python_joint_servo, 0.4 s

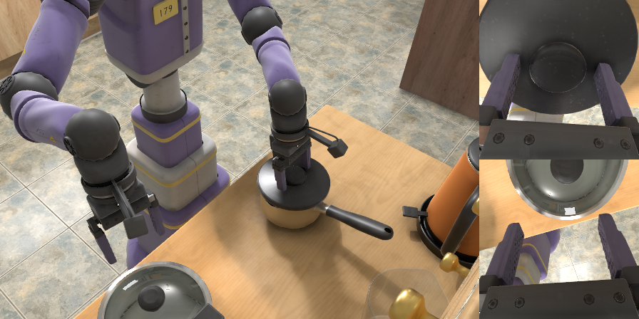R joints 49 58 -22 79 58 -96 12, 409 -389 230, 25 -5 -97, -20 -98 0, 68. L joints 56 -9 -49 50 26 -86 42, 440 -37 101, 18 0 -98, 0 -100 0, 68. Torso joints 412. Camera 775 -570 789, -46 52 -72, 75 66 -1
right.servo_j([0.850, 1.015, -0.376, 1.378, 1.006, -1.680, 0.211])
right.gripper.move(0.068)
left.servo_j([0.977, -0.158, -0.853, 0.874, 0.447, -1.505, 0.736])
left.gripper.move(0.068)
torso.move(0.412)

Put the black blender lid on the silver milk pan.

right.servo_j([0.847, 1.017, -0.375, 1.382, 1.007, -1.679, 0.213])
left.servo_j([0.987, -0.040, -0.847, 1.261, 0.528, -1.795, 0.838])
